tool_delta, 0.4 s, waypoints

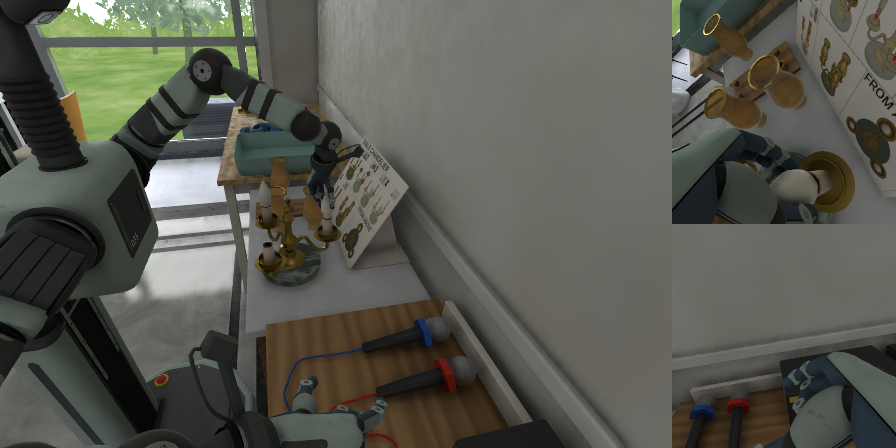R 15 360 197, 25 57 78, 95 -1 -30, 47, tips 12 -1 104, 12 79 105, 5 37 62, -9 34 55. L -19 447 773, 22 92 -31, 52 -38 -77, 33, tips 13 -15 105, 20 -60 105, 5 -61 105, -9 -34 55. Base. Camera 648, 1 55 83, 100 -1 0

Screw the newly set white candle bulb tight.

R500500500501500500499t500499500i500500500m500500500r500500499 L502501501500470575483t502486497i500506499m500508498r500500496 B500500500
